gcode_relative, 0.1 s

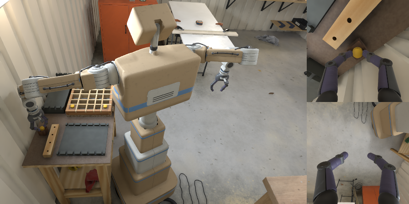R -30 -547 192, 0 0 -100, 41 91 0, 49, tips 0 -33 146, 0 33 147. L 262 621 57, 0 0 -100, -42 91 0, 21, tips 0 19 146, 0 -19 146. Base. Camera -762 484 1137, 60 -40 -69, -49 -87 8

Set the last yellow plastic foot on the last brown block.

T1 G91 G1 X0.0 Y0.0 Z0.0 A0.0 B0.0 C0.0 S49.7
T2 G91 G1 X0.0 Y0.0 Z0.0 A0.0 B0.0 C0.0 S14.2
T2 M100 (thumb) 0.0 5.0 2.0
T2 M100 (index) 0.0 -8.0 3.0
